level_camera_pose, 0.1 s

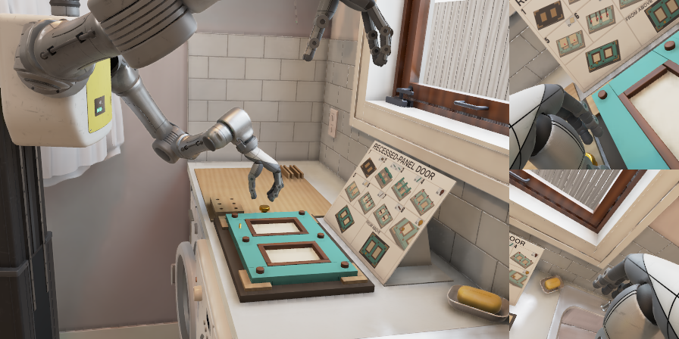R 156 33 840, 0 100 0, 100 0 -5, 104, tips 9 -10 133, 25 112 135, 7 113 135, -11 113 131. L 46 466 1320, -9 100 -2, -97 -9 -21, 35, tips 14 -25 134, 25 -77 135, 7 -76 135, -12 -78 132. Base. Camera 560, 1 28 96, 100 -5 0
R539508460500600500600500495104t500500500i500500500m500500500r500500500 L512617580491600498403491479035t500500500i500500500m500500500r500500500 B500500500

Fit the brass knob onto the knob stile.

L513618590498600500402498479036i500499500
